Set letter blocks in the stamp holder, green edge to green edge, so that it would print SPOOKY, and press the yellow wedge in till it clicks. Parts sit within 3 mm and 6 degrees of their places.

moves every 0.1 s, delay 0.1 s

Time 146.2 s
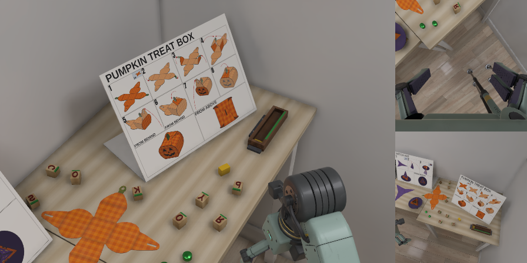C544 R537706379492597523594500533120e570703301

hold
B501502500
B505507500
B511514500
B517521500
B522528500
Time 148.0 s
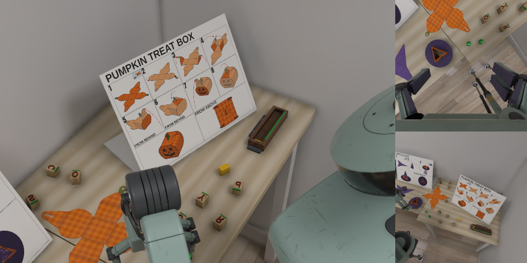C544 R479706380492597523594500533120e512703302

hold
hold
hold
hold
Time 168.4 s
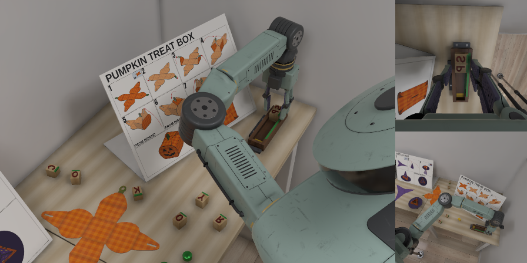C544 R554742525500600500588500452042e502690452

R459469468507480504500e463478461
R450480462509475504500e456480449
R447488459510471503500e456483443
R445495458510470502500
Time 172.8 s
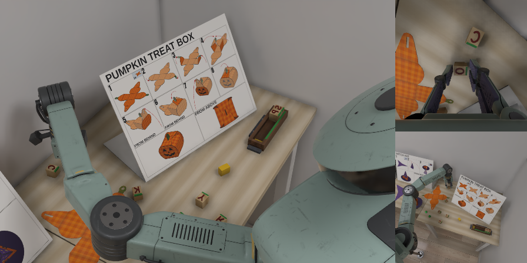C544 R421750468500600500496500600032e463700389

hold
R500500500500500500494
hold
hold
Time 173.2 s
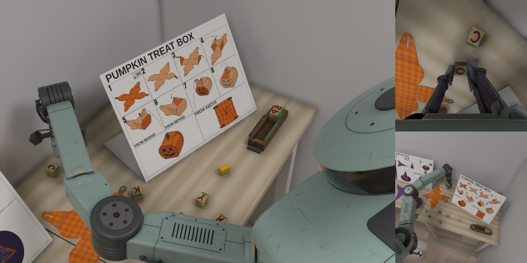C544 R421750468500600500496500600028e463700389

R500497500
R500482500502502501500
R502465500505504503500
R515453496508510507500
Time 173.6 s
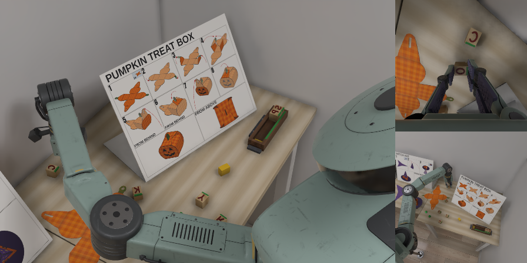C544 R421746468499600502497498600028e463699389

R531451493511516510500e502484454
R549461490510520511500e503491448
R561473488508521511500e505494452
R564484491504522510500e505496465
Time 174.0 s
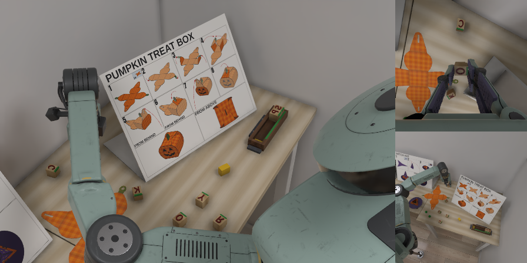C544 R436728465486598517521486597028e464692373

R563488495502522508500
R561492503500523507500
R559497510499523507500
R561500520498527507500
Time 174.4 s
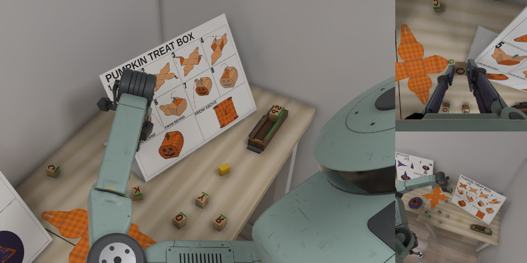C544 R464724465479594525555490583028e466689363

R562501528497528507500
R563502533496530506500
R563502536495530506500
R562502537494531506500e504492558
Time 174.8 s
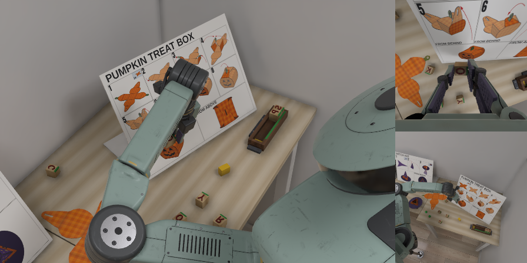C544 R486724476481594528581499558028e466686374

R561502537494530506500e508493561
R560503537493530505500
R560503538492530504500
R561503538491530503500
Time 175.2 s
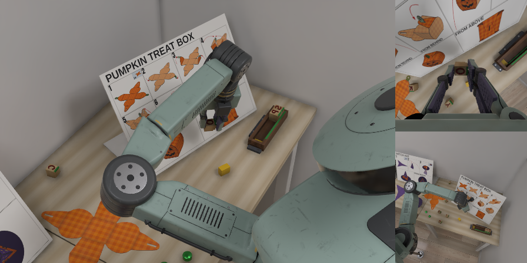C544 R511725492485595526598511519028e469682399

R562504538491531502500
R561508538489530501500
R558513537488529499500
R552525533486525496500e539521558
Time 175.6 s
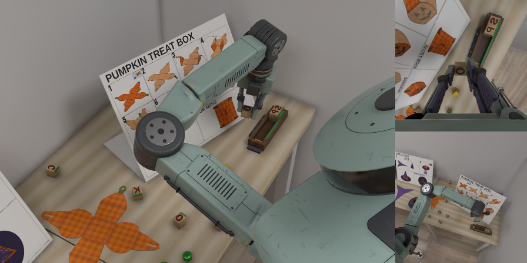C544 R538729509492599513595511469028e485682433

R545535529486521494500e536528549
R527535518491513495500e522526530
R510527507497505498500
R499514500
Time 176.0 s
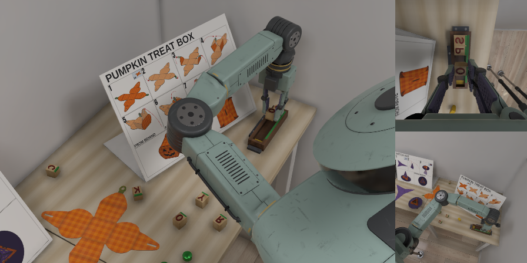C544 R551741518499600500586500450028e495691447

hold
hold
hold
R500500500499500500500
hold
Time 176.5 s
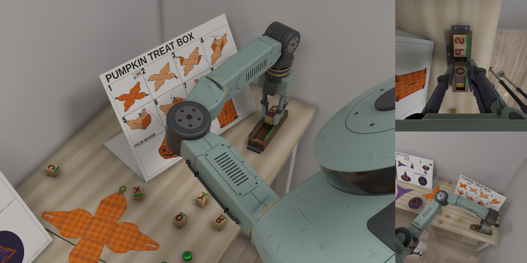C544 R551743517500600501587501450028e495692447

R500501500
R499503500500501499500
R499505500
R500505501
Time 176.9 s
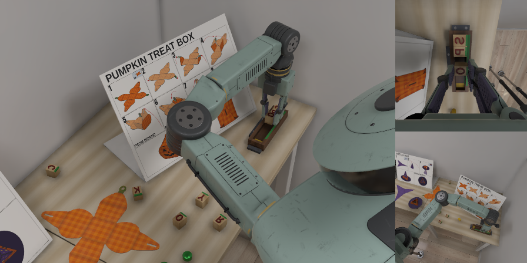C544 R551743517500600500586500450028e495692447

R500504501
R499502501
R498503500
R499504500500501500500
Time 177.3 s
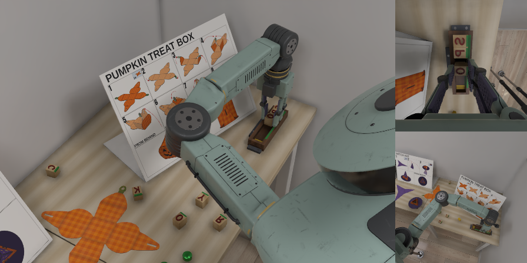C544 R550745518501600500586499449028e494693447

R500505500500502500500
R501505500500502500500
R502504501500502500500
R502503503
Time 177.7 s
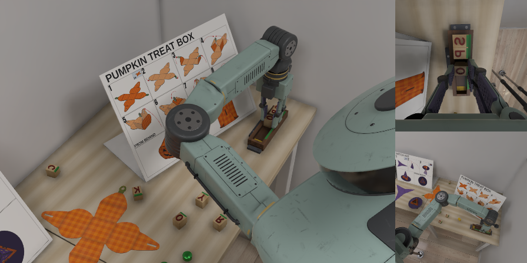C544 R550746518501600500585499448028e494694447

R503501504500500500500
R503501506500499500500
R503501506500498500500
R502501506500498500500
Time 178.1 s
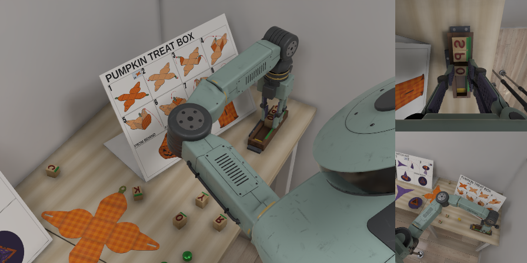C544 R551747519500600499585499447028e496695448

R502500505501498500500
hold
hold
R500500500500500500500
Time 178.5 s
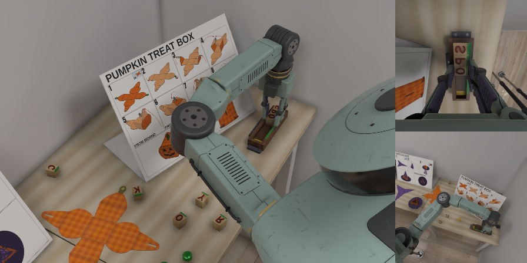C544 R552747521500600499586499450028e497695450

hold
hold
hold
R500500500500500500514
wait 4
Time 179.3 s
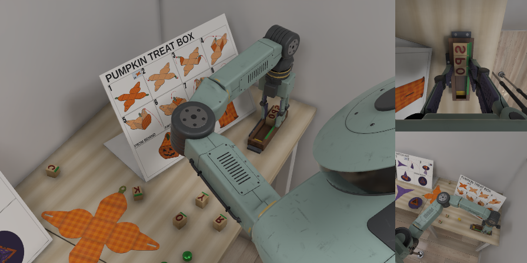C544 R552747521500600499586500450040e497695450

R499488499500499500500
R497473498501497501500
R487467484502492502500
R474475464503486503500
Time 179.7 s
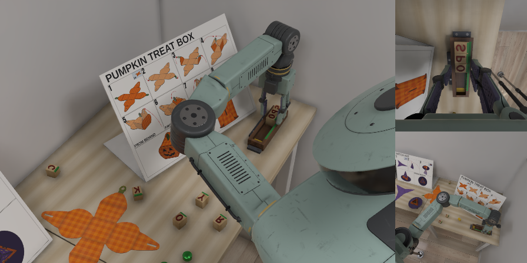C544 R551742520500600500587500451042e497692449

R463488450504481503500
R459496445505478504500
R459501444506475504500
R460503444506473504500e466492440
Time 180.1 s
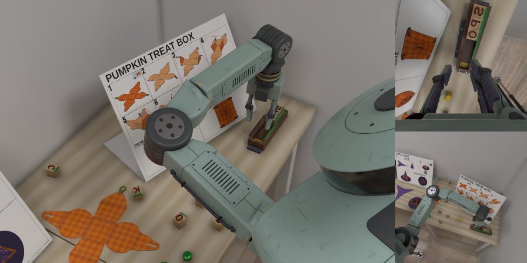C544 R539736503494600506596507474042e483685432

R459503443507471503500e470494435
R458503443507470502500e474497431
R459503444506470500500
R460503444505471498500
